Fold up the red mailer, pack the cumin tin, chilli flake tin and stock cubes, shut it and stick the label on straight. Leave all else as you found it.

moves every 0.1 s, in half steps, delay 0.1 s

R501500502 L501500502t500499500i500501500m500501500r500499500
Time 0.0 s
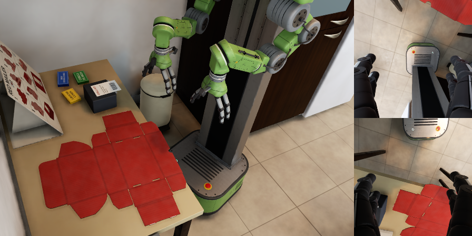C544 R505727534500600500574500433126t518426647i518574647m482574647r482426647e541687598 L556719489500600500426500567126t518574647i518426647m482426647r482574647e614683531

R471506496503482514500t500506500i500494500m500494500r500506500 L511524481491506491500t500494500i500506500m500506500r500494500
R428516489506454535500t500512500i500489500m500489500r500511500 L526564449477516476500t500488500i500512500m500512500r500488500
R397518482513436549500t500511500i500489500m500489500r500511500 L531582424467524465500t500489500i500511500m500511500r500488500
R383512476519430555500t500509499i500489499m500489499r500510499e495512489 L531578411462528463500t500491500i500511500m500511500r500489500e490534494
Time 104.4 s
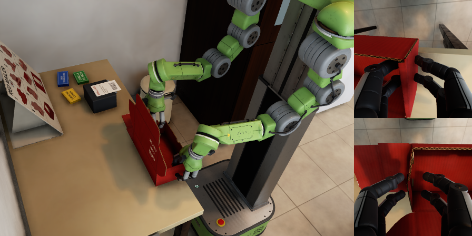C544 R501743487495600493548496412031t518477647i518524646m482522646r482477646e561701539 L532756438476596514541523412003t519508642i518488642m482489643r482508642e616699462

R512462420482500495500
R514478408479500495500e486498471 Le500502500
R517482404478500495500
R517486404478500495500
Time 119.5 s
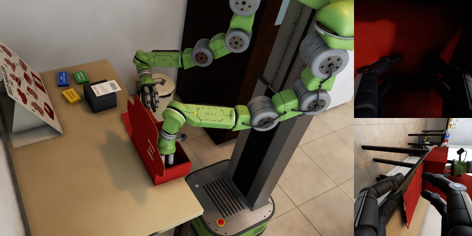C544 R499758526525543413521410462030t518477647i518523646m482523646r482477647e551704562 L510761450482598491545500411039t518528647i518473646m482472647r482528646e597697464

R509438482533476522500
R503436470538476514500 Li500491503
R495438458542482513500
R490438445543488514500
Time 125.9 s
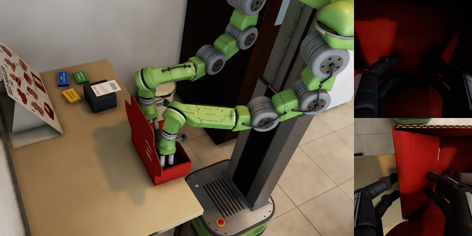C544 R497751481504599490546489412049t518467646i518532647m482533647r482467647e554694534 L510761450482598491545500411041t518528646i518472647m482472647r482528646e597698464

R516510510502500513500t500504501m500495500r500505500
R531516518502502526500t500505500i500499500m500495500e561536537 Le502504504
R540520522503502532500t500506500m500501500r500505500e576542549 Le502502504
R538520523502502530500t500501500m500499500r500501500 Li500489503
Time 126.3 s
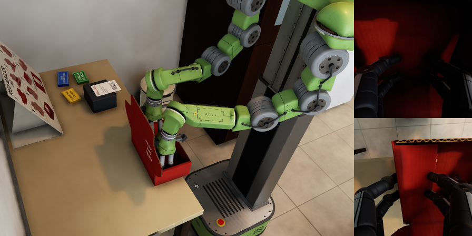C544 R501753483492599491545496411046t518471647i518533647m482529647r482471647e561698538 L510761450482598491545500411041t518528646i518472646m482472647r482528646e597698464

R524520517503500519500t500506499i500488498m500490498r500508498
R507524510504500509500r500508498
R497522508t500506498m500490498r500508498
R496514506500500500500t500507498i500491498m500493498r500509498
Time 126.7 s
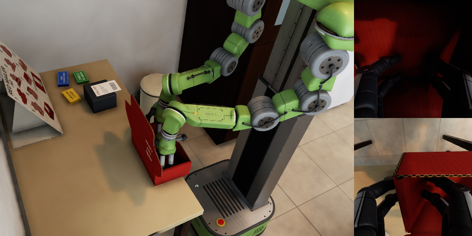C544 R504757487480598494545504411034t518476646i518526646m482522645r482476645e571703545 L510761450481598490545500411041t518528646i518472646m482472647r482528646e597697464

R496508506496498497500t500507498i500493498m500494498r500510498
R496506506494498496500t500506499i500491498m500492498r500509498
R497504508490498494500t500506499i500490498m500490498r500509498
R497504508488498495500i500488497m500488497r500509498
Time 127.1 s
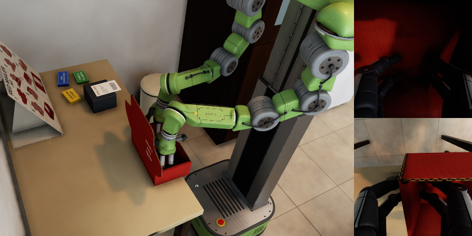C544 R504758488481598490546500411024t518482645i518522645m482519645r482482644e571703546 L510761450482598491545500411041t518528646i518472646m482472647r482528646e597697464

R496504509487496493500t500506498i500487496m500487496r500510497
R496502511487496493500i500486495m500485495r500510497 Li500490503
R496502513487496493500t500506498i500484494m500484494r500511496
R494500514487496491500t500506498i500482493m500482492r500511496
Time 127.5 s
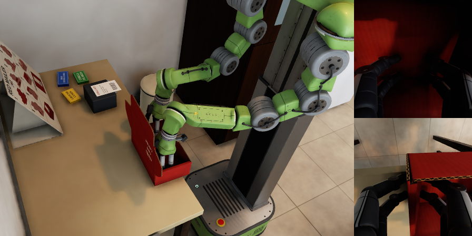C544 R503758489486597480548489413021t518484644i518521646m482519646r482484644e572703548 L510761450481598491545500411042t518528646i518471646m482472647r482528646e597697464

R496498513484496490500t500506498i500481493m500480492r500512496
R496496511482496491500t500506498i500479492m500479491r500512496 Li500493503
R497494508485496492500t500506498m500480491r500513496 Li500494503
R498492505488498495500t500507498m500482491r500513495 Li500495503
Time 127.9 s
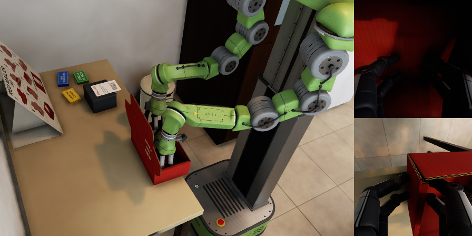C544 R503758490493595469549476416011t518487643i518514644m482513644r482487643e572704549 L509761450481598491545500411043t518528646i518469647m482472647r482528646e598697464

R499492503492498497500t500511496i500487494m500483492r500518493 Li500495503
Rt500512496i500485494m500481491r500519492 Li500496503
Rt500512495i500483492m500480489r500520491
Ri500481491m500478488r500520491 Li500496503
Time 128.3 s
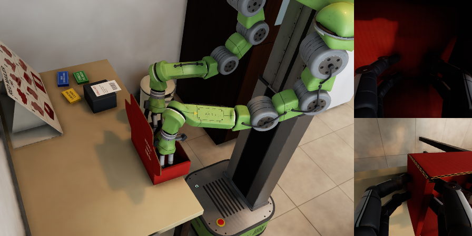C544 R503758491496594465549472418005t518490644i518511644m482510644r482490644e572704550 L509760450481598491545500411042t518528646i518470647m482472647r482528646e597697464

Rt500512494i500480490m500476487r500521490 Li500497502
Rt500513494i500479489m500475486r500522489
R500496500t500514493i500478488m500474485r500524487
R500504500t500515492i500477487m500473484r500525486 Li500498502
R500514500i500476487m500472483r500526486
R500524500t500515492i500475486m500471482r500526486 Li500499502
R500532500
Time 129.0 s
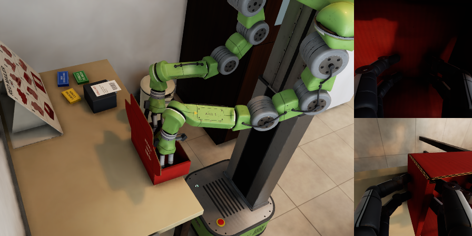C544 R502758491495593465549472418004t518491643i518511644m482510644r482490643e572704550 L509760450481598491545500411043t518528646i518470647m482472647r482528646e597697464

R502532499t500515492m500473484r500525486 Li500500502
R502532499
hold
Li500501501
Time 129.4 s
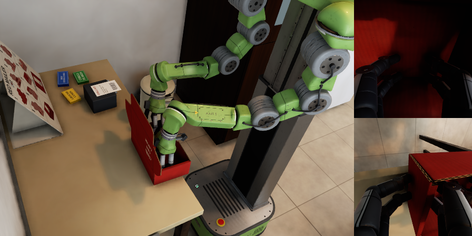C544 R502759491494593464549472418004t518493642i518512643m482511644r482491642e573704550 L510760450481598490546500411042t518528646i518470647m482472647r482528646e597697464

hold
hold
L504488496t500496500i500506500m500505500r500496500
L504454496
Re500502500 L496424497t500496500i500506499r500496500e498486501
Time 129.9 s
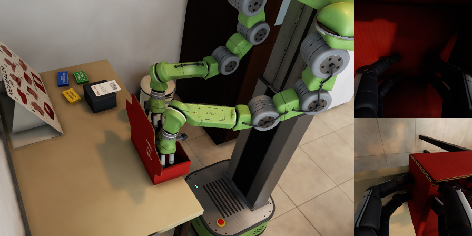C544 R502759491494593464549471418003t518493641i518512643m482512644r482492641e573704550 L511760450482598490546499411040t518527646i518471648m482473647r482527646e598697464

L496422502t500494499i500511497m500509498r500492498
R503526496 L489426510507502501500t500499500i500501499m500501500r500499500
R503524496 L480434519515504504500i500499500m500499500
L470448530525504505500
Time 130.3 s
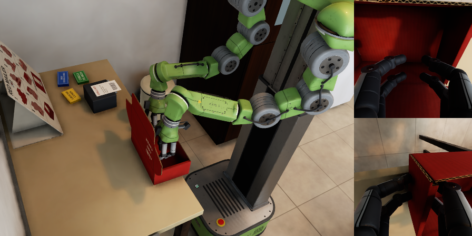C544 R502759491494593464549471418003t518493641i518512644m482512644r482492641e573704550 L510743451481598491545501411025t518522646i518481646m482481646r482521645e597693464

L465464542530504507500r500501501
L461476551531506509500
L461488555529506508500
L461504560518504505500
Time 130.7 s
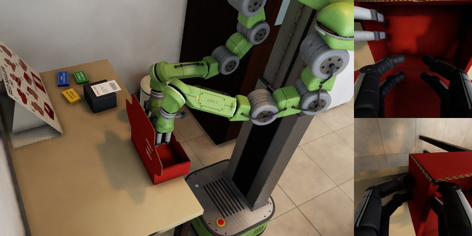C544 R502759491494593464549472418003t518493641i518512644m482512644r482492641e573704550 L503735461475596511541521411030t518523646i518477646m482478646r482523647e593689463

L461522562
L467538559503500501500
L472544547
L485532528
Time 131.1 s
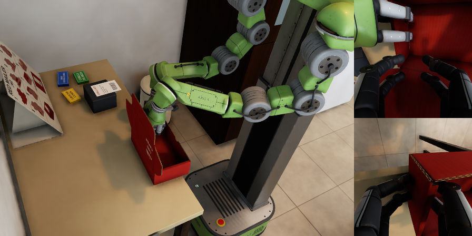C544 R502759491494593464549472418003t518493641i518512644m482512644r482492641e573704550 L496738474474595519539528413030t518523646i518477646m482478646r482523647e588689465

L493512508
hold
hold
hold
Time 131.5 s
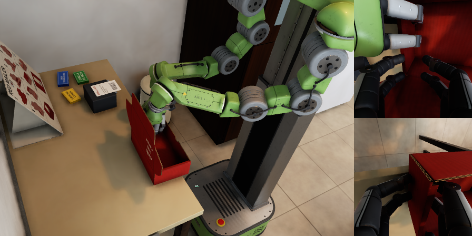C544 R502759491494593464549472418003t518493641i518512644m482512644r482492641e573704550 L494742478473595519539529413030t518523646i518477646m482478646r482523647e586690467

L498502496
L497504495
L496504493
hold
hold
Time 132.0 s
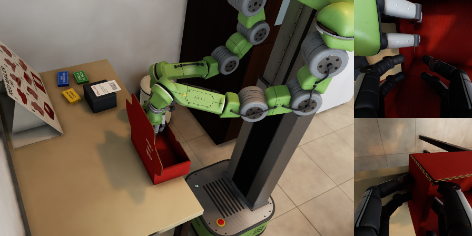C544 R502759491494593464549471418003t518493641i518512644m482512644r482492641e573704550 L493742477473594519539529413030t518523646i518477646m482478646r482523647e586690466

L497504499
L496508500
L494512501
L496516500
L497518499
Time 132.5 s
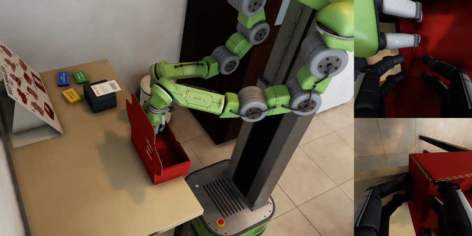C544 R502759491494593464549471418003t518493641i518512644m482512644r482492641e573704550 L493743478473595519539529413030t518523646i518477646m482478646r482523647e586690466

L500524496
L502530495
L502534495i500500502
L502538495
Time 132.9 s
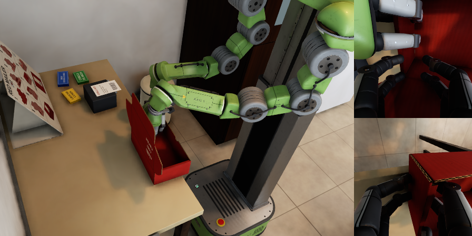C544 R502759491494593464549472418003t518493641i518512644m482511644r482492641e573704550 L493744478472594520539530413031t518523646i518476645m482478646r482523647e586691466

L502538495i500501503
L502536495i500502504
hold
Li500502505
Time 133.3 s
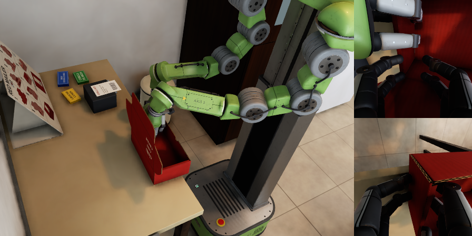C544 R502759491494593464549472418003t518493641i518512644m482512644r482492641e572704550 L493745478472594522539532413032t518523646i518475644m482478646r482523647e586691466

hold
Li500503505
Rt501512494i500475486m500473485r500522489 L501534497
Rt501510496i500478489m500476488r500519492 L501524497
R503522496t500508497i500480490m500478489r500517493 L500512496
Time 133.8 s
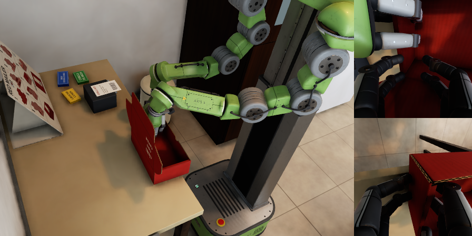C544 R502759491494593464549472418003t518493641i518512644m482511644r482492641e572704550 L493744478472593522538532413031t518523646i518476646m482478646r482523647e586691466

R503518496t500507498i500482491m500480490r500516494 L501500497i500502503
R503512496i500483492m500481491r500514495 L503486496
R504508498t500506498 L513460485496502500500
R504504498i500484493m500482492r500513495 L527438473496506500500i500500498
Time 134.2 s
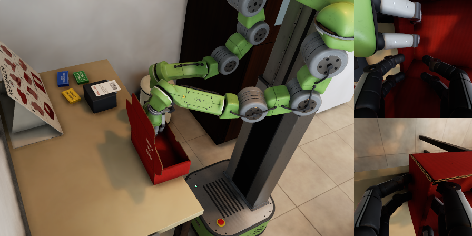C544 R502759491495593465549472418004t518493642i518513644m482512644r482492642e573704550 L493743477474594520539530413029t518523646i518478650m482478646r482523647e586690466

L544442463494504496500i500499497
R501504497 L556458454490502494500
R486504503t500506498i500485493m500483492r500512495 L564472448487500491500
R467504505 L564482446486498489500
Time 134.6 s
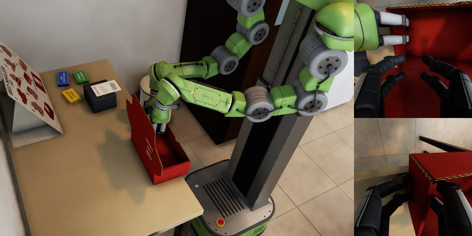C544 R502759491495593465549472418005t518492642i518513644m482512644r482492642e573704550 L501732470475596516537525411029t518523646i518478647m482478646r482523647e592688465

R451504509500498500500 L558490437489498487500
R442504513500496500500 L552496429493498486500
R434504515500496500500 L548498427495500485500
R431504514 L548498425495500485500
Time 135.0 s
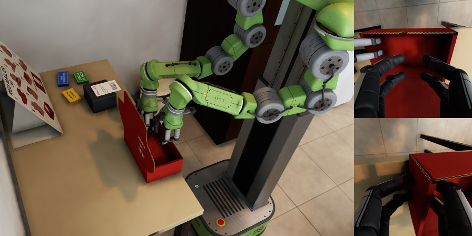C544 R493759492496593465551471419005t518492642i518513644m482512644r482492642e565703547 L514729456483598509540515410030t518523646i518477647m482478646r482523647e598686463

R429504515500498500500 L548496425495500485500
R430504517500496500500 L548496427496498487500
R433504518 L548496425494498487500
R438504515502498499500 L544498431494500487500
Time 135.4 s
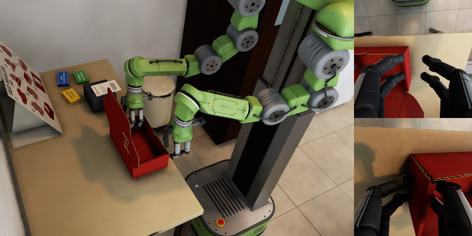C544 R478759495497593464553471420005t518493642i518513644m482512644r482492642e552701544 L524728440492600506542509409030t518523646i518477647m482478646r482523647e601684459

R446504513502498499500 L528500457496500491500
R458504510501498502500 L511500486
R477504507 L502500499499500498500
hold
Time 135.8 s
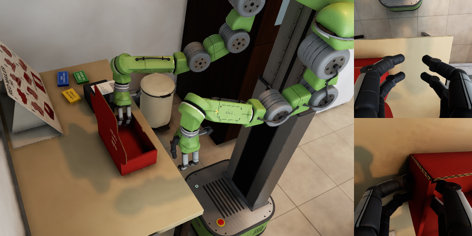C544 R466759497498593464554471421005t518493642i518513644m482512644r482492642e541697542 L530728431498600503542504409030t518523646i518477647m482478646r482523647e601683457

hold
L503498501
R501504502t500504498i500488495m500487494r500508497
Rt500501499i500496498m500495498r500503499
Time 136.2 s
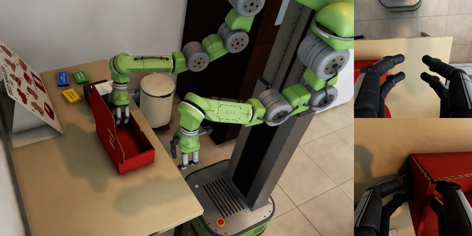C544 R465759498498593464555471421005t518492642i518513644m482512644r482492642e541697542 L530728431498600503542504409030t518523646i518477647m482478646r482523647e601683457

Rt500499500i500501500m500501500r500499500
Rt500499500i500501500
Rt500498501i500501500m500501500r500498501
Rt500497501i500501500m500501500r500497501
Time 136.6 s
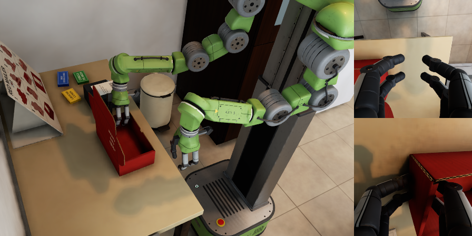C544 R465759498498593465555471421008t518492642i518515645m482515645r482491642e541697542 L530728431498600503542504409030t518523646i518477647m482478646r482523647e601683457

R503500501t500492501i500506500m500505500r500492501
Rt500488503i500510501m500510501r500488503
Rt500488503r500488503
Rt500492502i500505501r500491503
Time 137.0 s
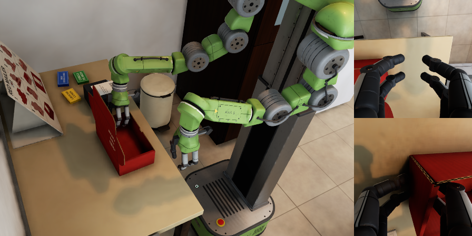C544 R465759498498594465554471421021t518484644i518520645m482519645r482484643e541697542 L530728431498600503542504409030t518523646i518477647m482478646r482523647e601683457

Rt500495501i500502501
Rr500497501
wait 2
Rr500499500
hold
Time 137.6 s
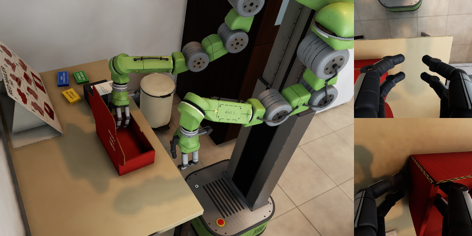C544 R465759498498594465554471421035t518475646i518526647m482525646r482475647e541697542 L530728431498600503542504409030t518523646i518477647m482478646r482523647e601683457

R504498503
hold
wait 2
R500474496513502496500t501494500i500506500m500507500r500494500 Le495508498
R498448492526502494500t501488500i500512500m500512500r500489500 L506498495
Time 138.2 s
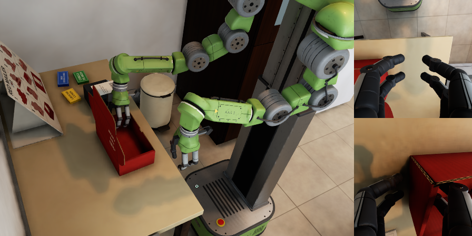C544 R465759498498594465554471421035t518475646i518526647m482525646r482474647e541697542 L530728431498600503542504409030t518523646i518477647m482478646r482523647e601683457

R496430491530502494500t500484500i500516500m500516500r500484500 L530490462500494500500
R498428492530504494500t500488500i500513500m500513500r500487500 L556480428500490500500
R499422494527504496500 L568474412500488500500
R498426501522506496500 L566476418500488500500
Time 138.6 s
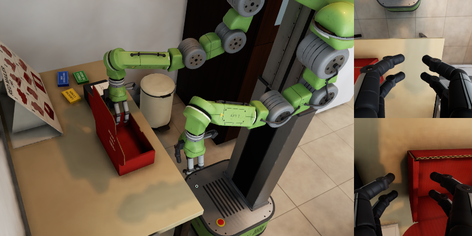C544 R464747497502599484551485416065t518459646i518540647m482540646r482460647e535689536 L536726423498600503546503411030t518523646i518477647m482478646r482523647e604683455

R489450523513532496500 L541484448
R478476542507558496500 L516494483499498498500
R473492554505572497500
R472494556504576500500
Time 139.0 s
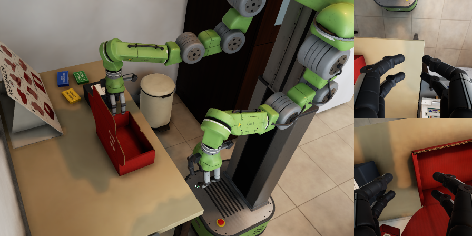C544 R462736501502600494530494405070t519457646i518543647m482543646r482457647e532682534 L545723411498600503550504414030t518523646i518477647m482478646r482523647e607681453

R474494555504574500500
R478492554504574500500
R476490550504574500500
R477494552504574500500
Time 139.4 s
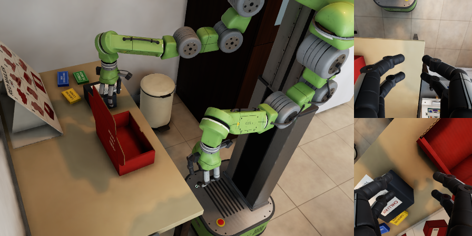C544 R456735513501600497475497403070t519457646i518543647m482543646r482457647e529678538 L544723412498600503550503414030t518523646i518477647m482478646r482523647e607681453

R475492553504574500500
R476492550504570500500
R485494532503544501500
hold
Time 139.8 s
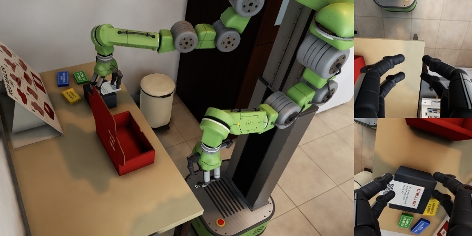C544 R450734524500600500429500430070t519457646i518543647m482543646r482457647e525674541 L544723412498600503550503414030t518523646i518477647m482478646r482523647e607681453

R503498501501502502500
hold
hold
hold
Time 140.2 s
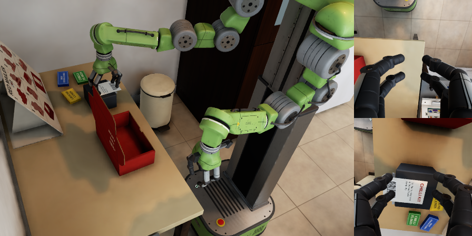C544 R449734526500600500424500435070t519457646i518543647m482543646r482457647e525674542 L544723412498600503550503414030t518523646i518477647m482478646r482523647e607681453

L503498501
L504496503
hold
L504498503
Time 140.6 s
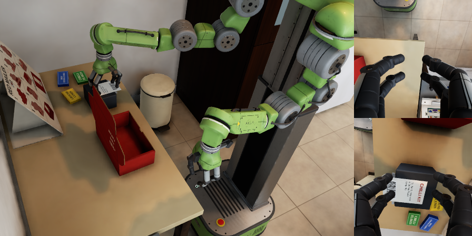C544 R449734526500600500424500435070t519457646i518543647m482543646r482457647e525674542 L545723412498600503550503414030t518523646i518477647m482478646r482523647e607681453

hold
hold
hold
B505494500
B514484500
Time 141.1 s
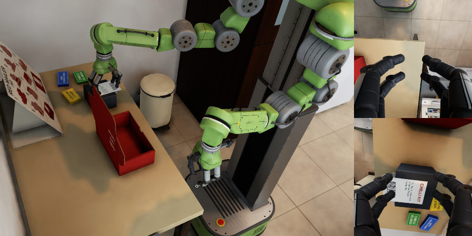C544 R449734526500600500424500435070t519457646i518543647m482543646r482457647e525674542 L545722412498600503550503414030t518523646i518477647m482478646r482523647e607681453

B524473500
B531464500
B536458500
R493506504499500498500 B539455500
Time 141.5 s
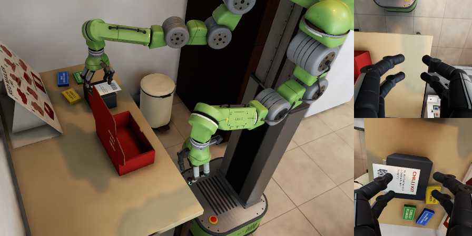C544 R438733530499600500424500435070t519457646i518543647m482543646r482457647e512674546 L533722416498600503550504414030t518523646i518477647m482478646r482523647e594681457

L503498501 B539455500
B535459500
R511492499 B528467500
B520477500
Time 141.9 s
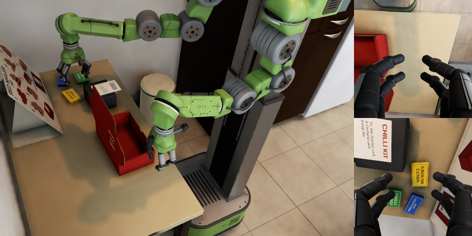C544 R412735539501600500424500435070t519457646i518543647m482543646r482457647e489674555 L508723425499600503550503414030t518523646i518477647m482478646r482523647e571681466

B511488500
hold
hold
hold
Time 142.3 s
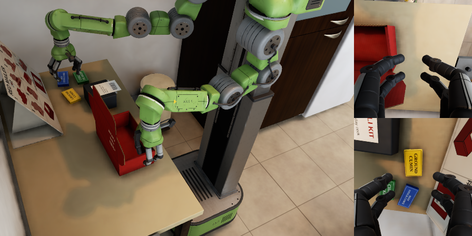C544 R405734542500600500424500435070t519457646i518543647m482543646r482457647e482674558 L500722428499600503550503414030t518523646i518477647m482478646r482523647e563681469

hold
hold
hold
hold
